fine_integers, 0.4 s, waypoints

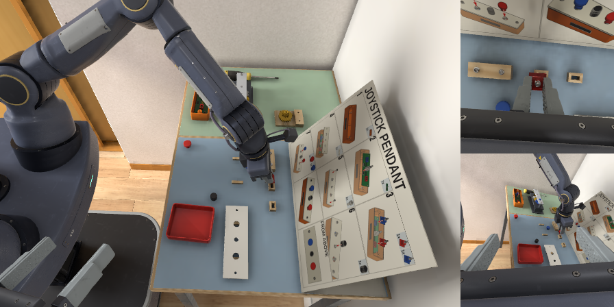R 330 -192 1121, 32 89 -32, 90 -18 40, 110. L 639 100 854, 35 0 -94, 1 -100 0, 15. Base. Camera 543 -302 1524, -1 57 -82, 100 4 1
33048,-19226,112109,-15042,-16586,-14889,11000,63879,9953,85353,30904,98,5617,1476,0,0,0

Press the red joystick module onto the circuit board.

33008,-19188,112126,-15043,-16603,-14898,11000,52232,19132,90438,30886,-48,5623,0,13,1,0
